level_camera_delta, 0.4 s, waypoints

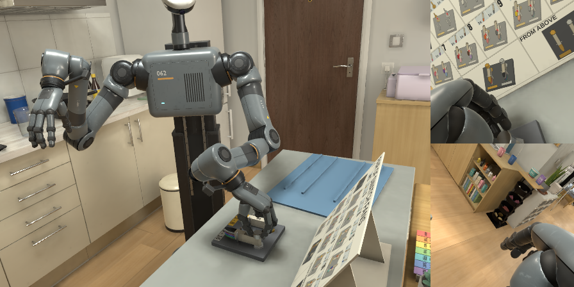R -469 272 899, 1 100 0, -9 0 -100, 96, tips 17 -13 122, 29 106 123, 6 107 125, -18 107 121. L 73 530 750, 0 100 -1, -95 1 31, 19, tips 17 -28 123, 25 -64 124, 6 -64 125, -13 -41 67. Base. Camera 596, -3 34 94, 100 7 0

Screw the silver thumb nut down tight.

R500500500t500500500 L499501502500554500481t502477492i499511496m500514494r500500497 B500500499
